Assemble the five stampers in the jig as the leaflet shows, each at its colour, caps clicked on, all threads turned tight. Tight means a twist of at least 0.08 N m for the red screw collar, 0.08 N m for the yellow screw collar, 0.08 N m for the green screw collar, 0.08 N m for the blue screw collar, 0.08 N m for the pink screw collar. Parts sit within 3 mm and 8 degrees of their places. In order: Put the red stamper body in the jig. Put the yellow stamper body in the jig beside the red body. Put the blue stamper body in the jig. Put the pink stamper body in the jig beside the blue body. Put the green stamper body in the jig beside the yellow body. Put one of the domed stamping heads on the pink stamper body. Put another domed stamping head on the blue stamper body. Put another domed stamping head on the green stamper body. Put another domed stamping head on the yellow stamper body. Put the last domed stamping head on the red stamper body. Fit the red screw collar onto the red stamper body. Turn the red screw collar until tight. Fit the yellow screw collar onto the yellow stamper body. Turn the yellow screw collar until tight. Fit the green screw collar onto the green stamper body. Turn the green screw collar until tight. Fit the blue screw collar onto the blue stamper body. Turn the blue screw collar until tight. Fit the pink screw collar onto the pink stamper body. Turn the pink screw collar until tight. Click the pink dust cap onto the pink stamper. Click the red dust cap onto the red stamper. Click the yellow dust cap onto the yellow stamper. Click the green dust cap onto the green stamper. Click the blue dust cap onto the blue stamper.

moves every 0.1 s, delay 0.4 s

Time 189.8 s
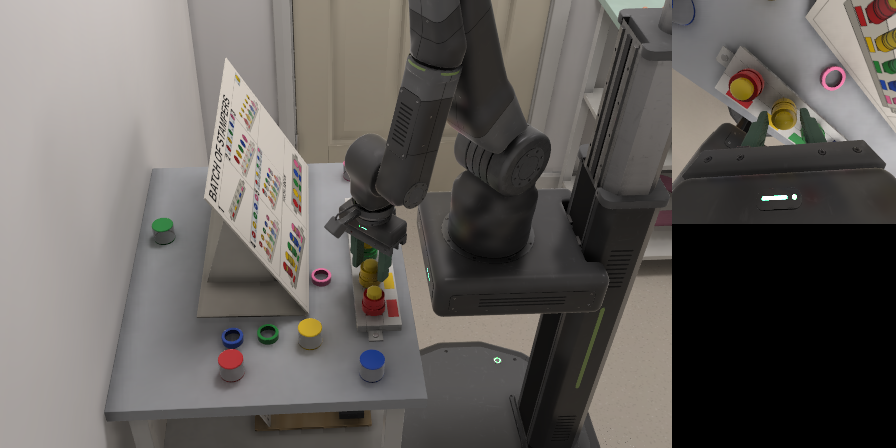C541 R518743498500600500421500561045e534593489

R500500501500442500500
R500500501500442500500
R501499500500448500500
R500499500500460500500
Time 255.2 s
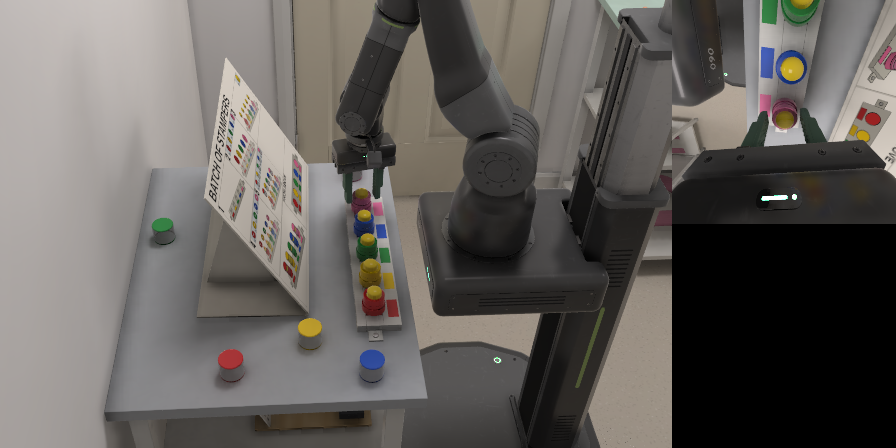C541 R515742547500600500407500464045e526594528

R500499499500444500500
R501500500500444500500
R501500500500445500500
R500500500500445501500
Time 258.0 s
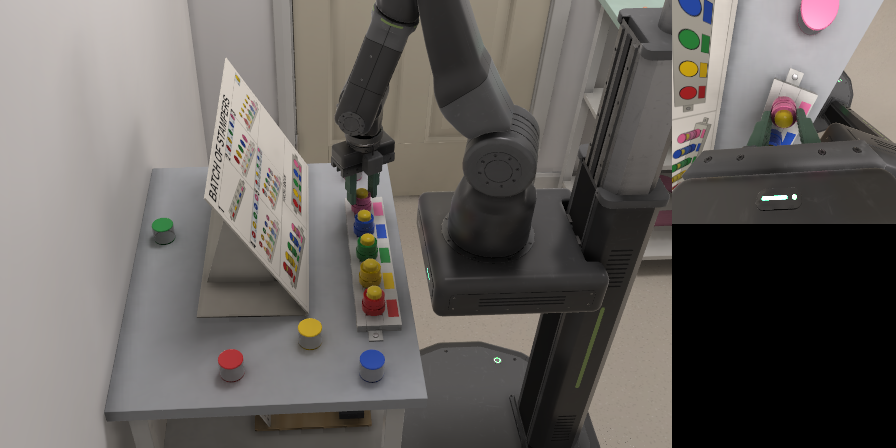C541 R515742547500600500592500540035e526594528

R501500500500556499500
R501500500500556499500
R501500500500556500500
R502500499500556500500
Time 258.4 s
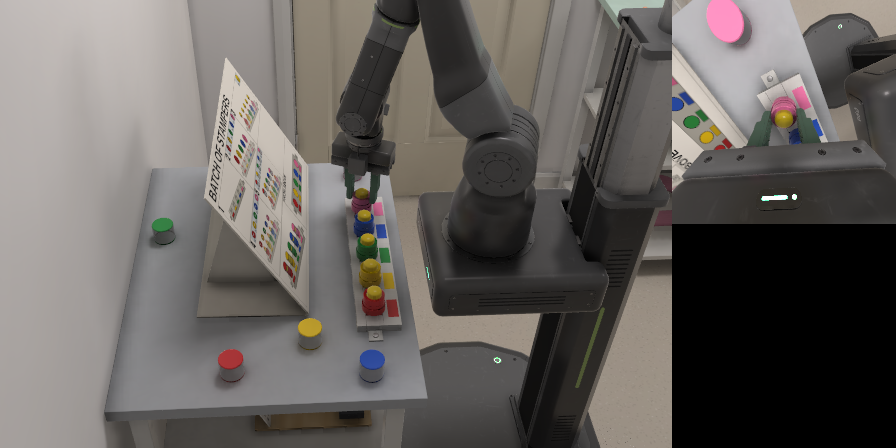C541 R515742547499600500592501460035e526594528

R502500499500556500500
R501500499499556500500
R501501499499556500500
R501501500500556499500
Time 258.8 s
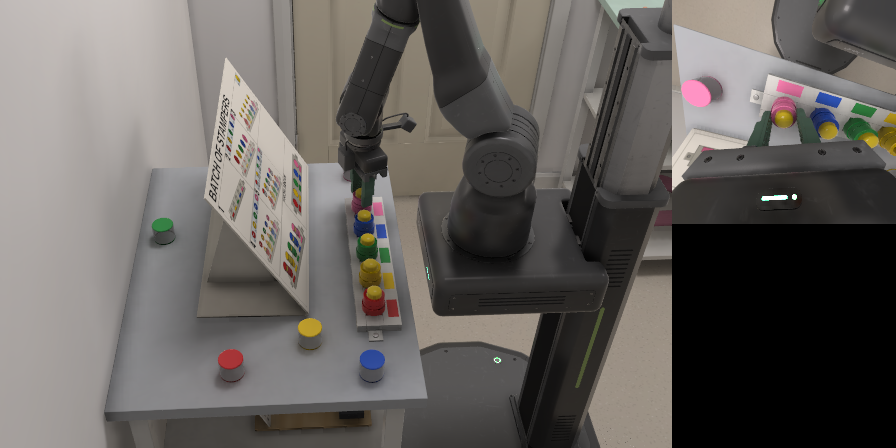C541 R515742547499600500533501405035e526594528

R501500499500555499500
R501500499500555500500
R501501499500556500500
R501501500500556500500
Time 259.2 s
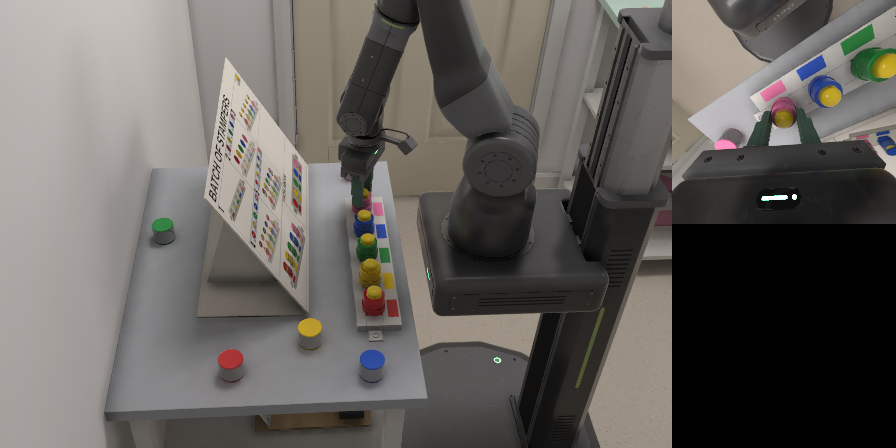C541 R515742547499600500453500412035e526594528

R501500499500556500500
R501500499500556500500
R501501499500556500500
R501501500499556500500
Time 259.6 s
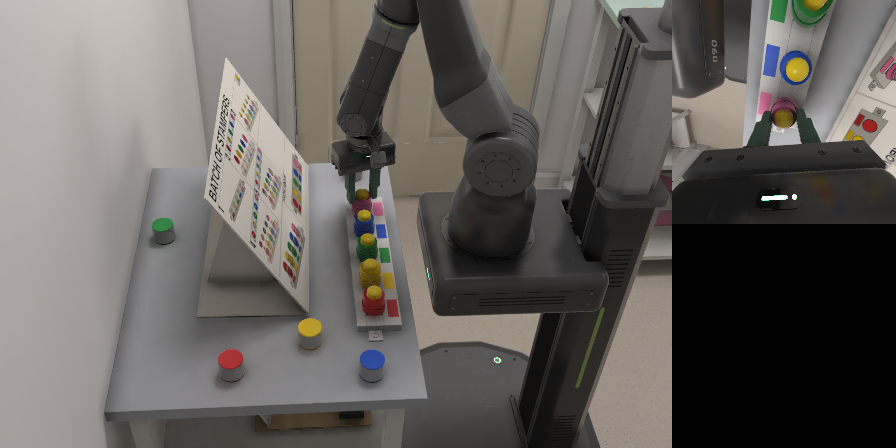C541 R515742547500600500403500474035e525594528

R501500500499556500500
R500500499500556500500
R500500499500554500500
R501500499500544500500
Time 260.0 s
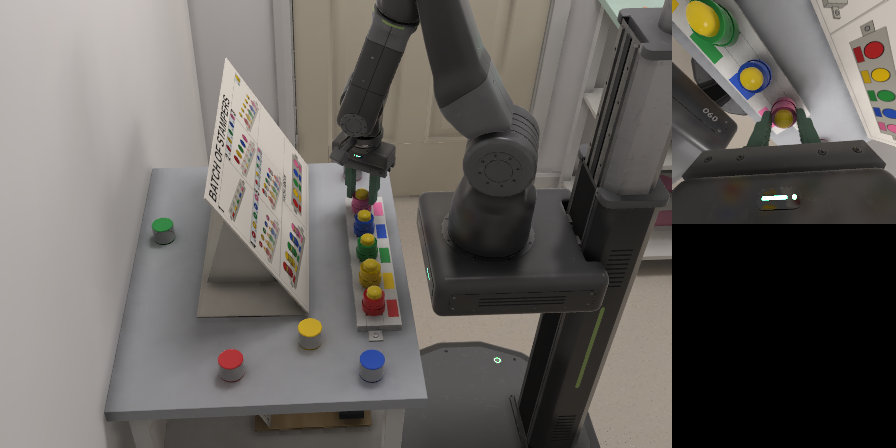C541 R515742547500600500416500554035e525594528

R501500500500532500500
R500500500500517500500
R500500500500506500500
hold
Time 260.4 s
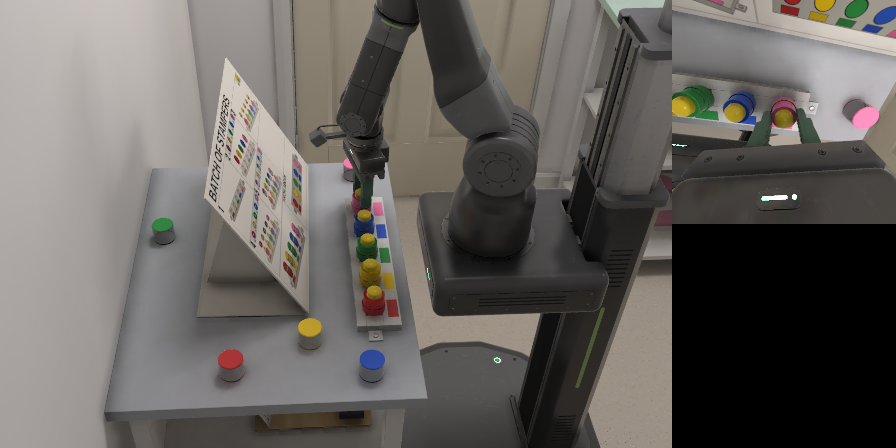C541 R515742547500600500479500598035e525594528

hold
hold
hold
R500500499
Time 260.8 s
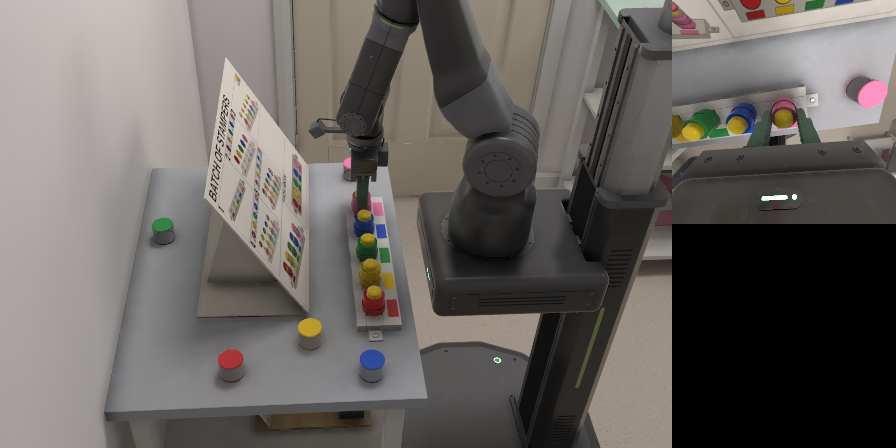C541 R515742547500600500501500600035e525594528

R500501499
hold
hold
R500501499500500500510
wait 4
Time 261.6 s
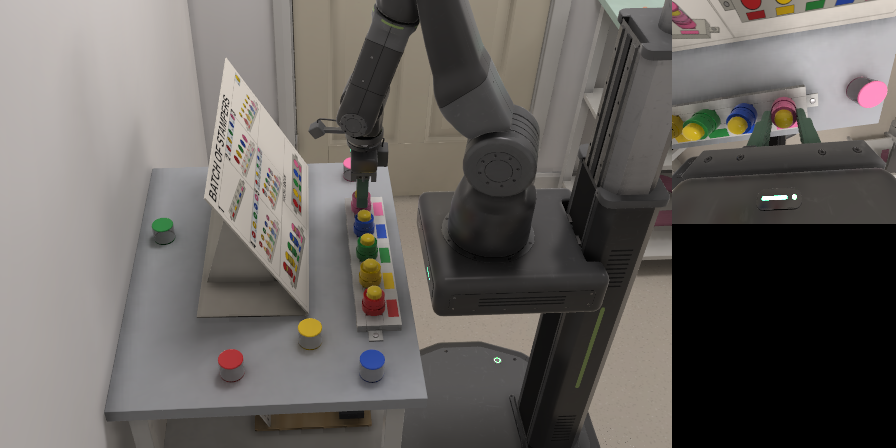C541 R515742547499600500500500600035e525594528

hold
R501499500500491500500
R501499500500475500500
R501499499500460500500
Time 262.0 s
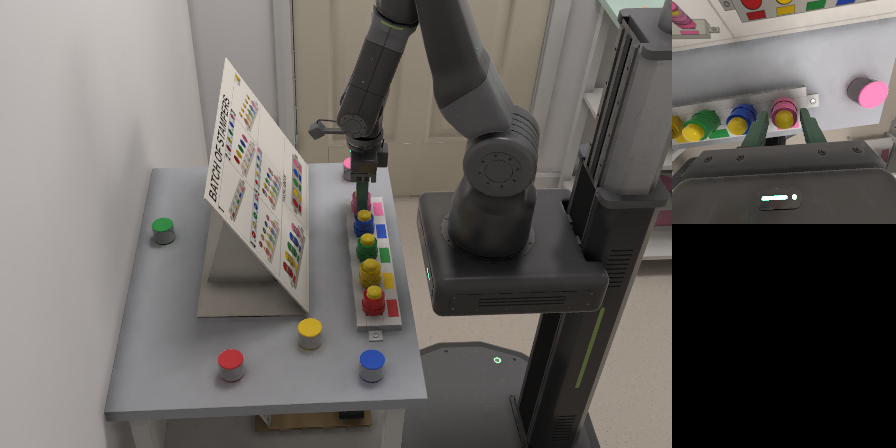C541 R515743547500600500500500600045e525594528

R500499499500450500500
R500500500500444500500
R500500500500442500500
R501500500500442500500
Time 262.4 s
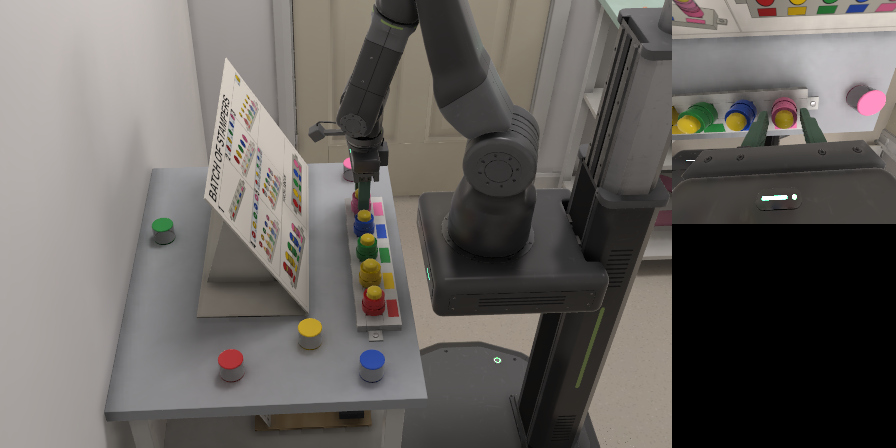C541 R515743547500600500484500599045e525594528

R501499499500442500500
R500500500500448500500
R500500500500459500500
R500500500500474500483
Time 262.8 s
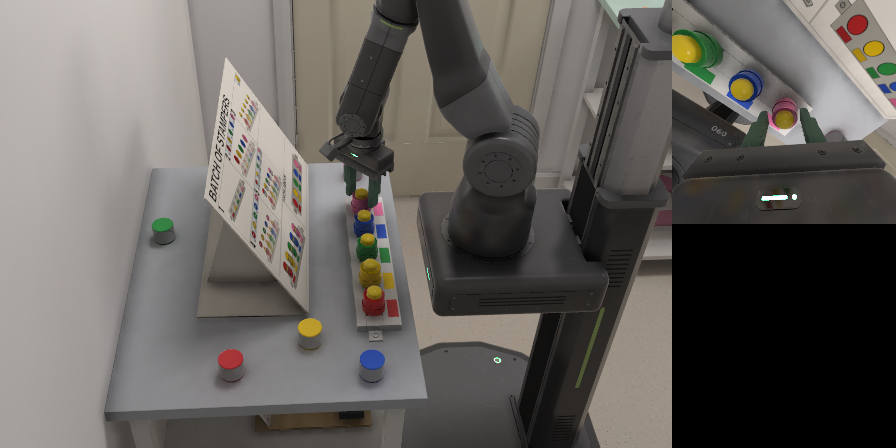C541 R515743547500600500419500558045e525594528

R501499499500489500500
hold
hold
R500500500
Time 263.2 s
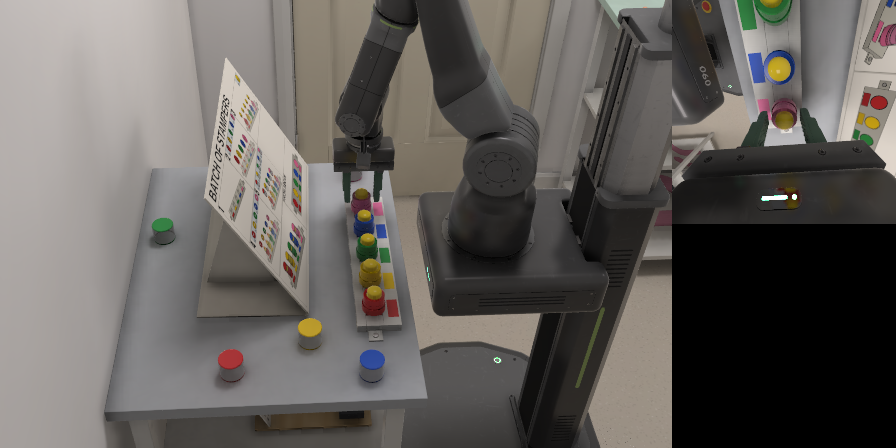C541 R515743547500600500401500488045e525594528

hold
R500500500500508500504
R501500500500523500500
R501500499500539500500
R501500499500549500500
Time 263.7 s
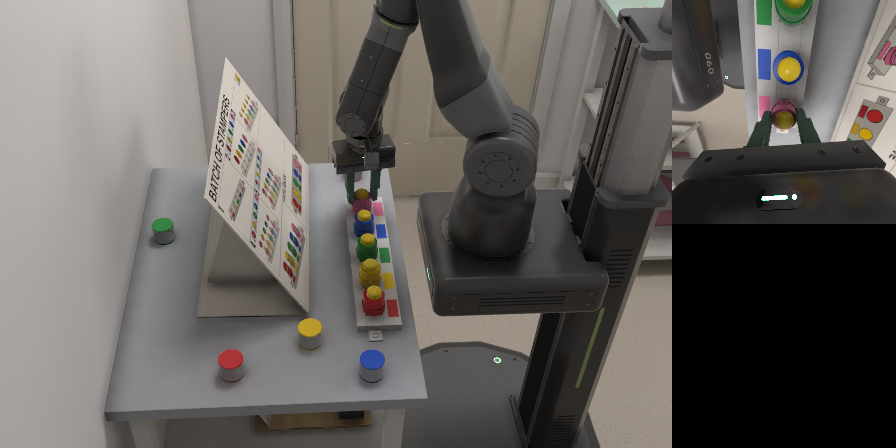C541 R515743547500600500402500478035e525594528

R501500499500547500500
R501500500500538500500
R501500499500534499500
R501500499500537499500
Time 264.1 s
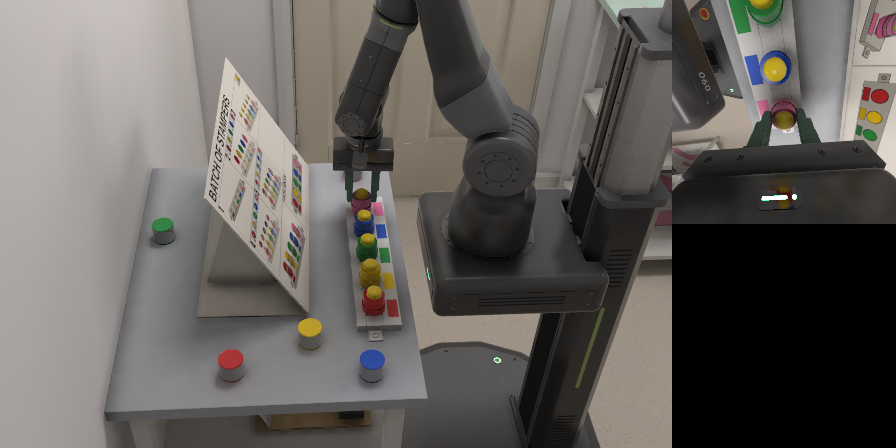C541 R515743547500600500400500510035e525594528

R502500499500535500500
R502500499500529500500
R502500499500521500500
R502500499500513500500
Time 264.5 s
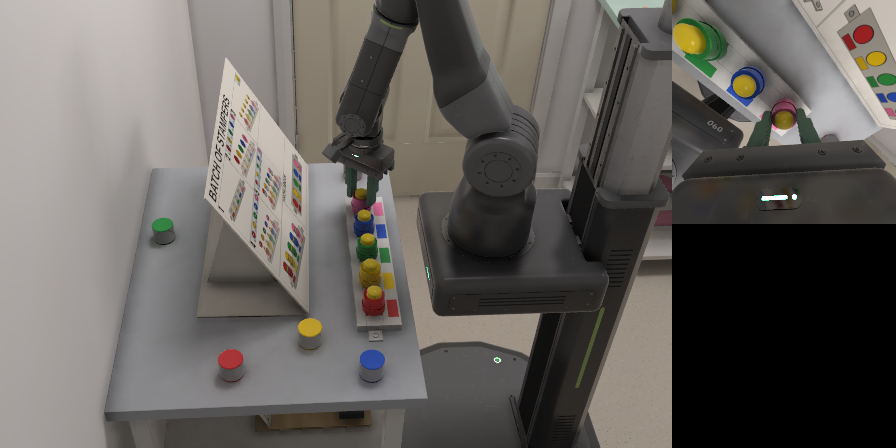C541 R515743547500600500423500564035e525594528

R502500499499507499500
R502500499499504499500
hold
hold
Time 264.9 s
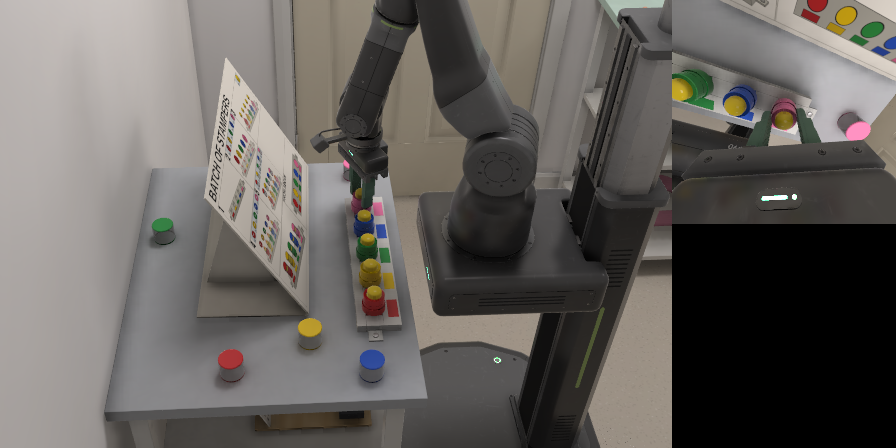C541 R515743547499600500456499590036e525594528

R501500499500501500512
hold
hold
hold
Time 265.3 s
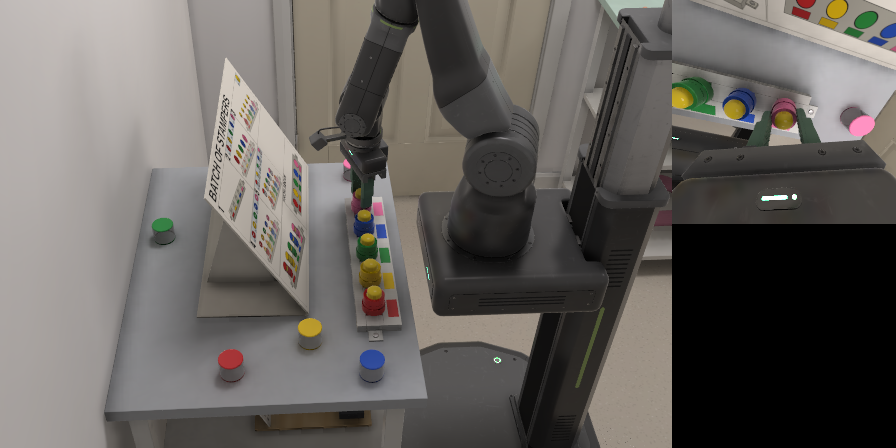C541 R515743547500600500461500592035e525594528

hold
hold
R501498500
R501488501
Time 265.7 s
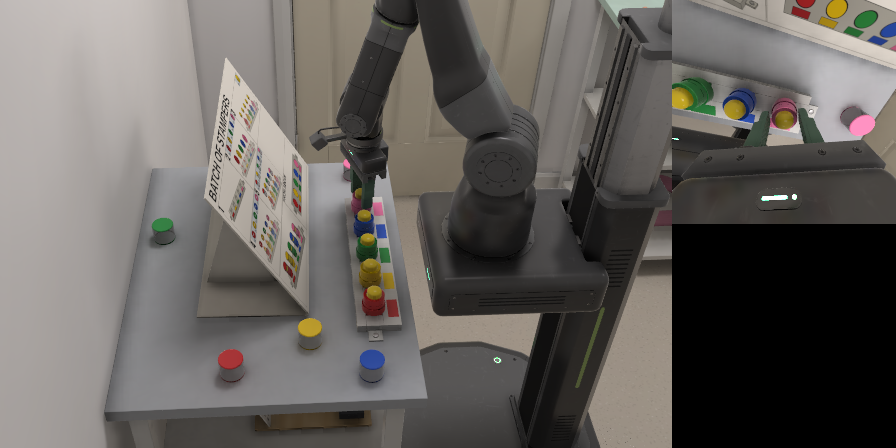C541 R515743547500600500462500592047e525594528

R500478503500499500511
R499476513
R498481526
R495490542
R494499552500499500500
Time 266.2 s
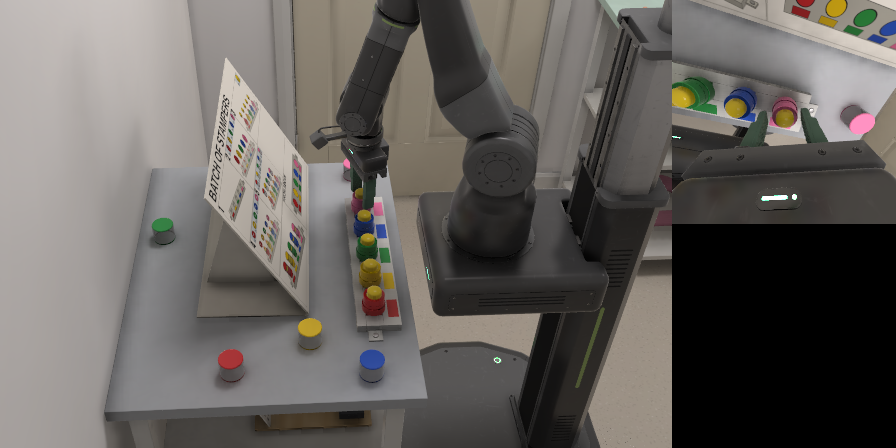C541 R515741547500600500462500593047e528593527

R494507552
R495513546
R497517532
R498518519
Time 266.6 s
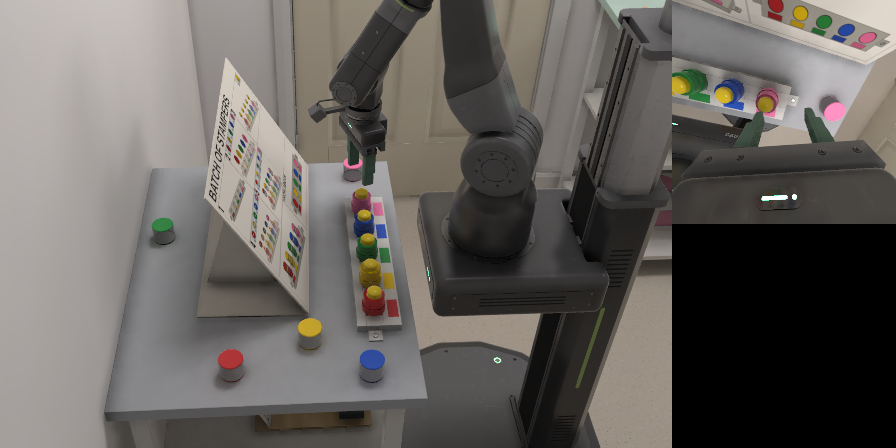C541 R514733558499600500461500592058e538589531

R499511508501499500500
hold
hold
hold
